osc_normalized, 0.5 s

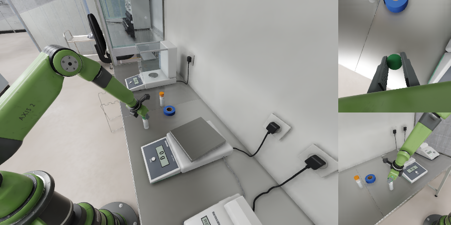R 544 -80 91, 41 -6 -91, -14 -99 0, 30. Camera 76 -446 669, 66 30 -68, 41 -91 0

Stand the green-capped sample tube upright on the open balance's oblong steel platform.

[0.004, -0.036, 0.087, 0.007, -0.007, -0.010, 0.52]
